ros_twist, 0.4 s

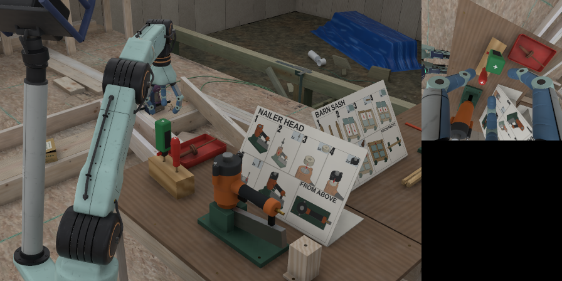R 423 391 282, 0 0 -100, 100 -7 0, 66, tips 0 -41 146, 35 20 147, -35 20 146. Base. Camera -374 -888 971, 54 70 -48, 79 -61 -1

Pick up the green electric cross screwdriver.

twist: {linear: {x: -0.001, y: 0.037, z: -0.049}, angular: {x: 0.00, y: 0.00, z: 0.04}}
gripper: {position: 0.066}
thumb: {thumb_x: 0.000, thumb_y: 0.000, thumb_z: 0.000}
index: {index_x: 0.000, index_y: 0.000, index_z: 0.000}
middle: {middle_x: 0.000, middle_y: 0.000, middle_z: 0.000}
cmd_vel: {linear: {x: 0.000, y: 0.000}, angular: {z: 0.000}}
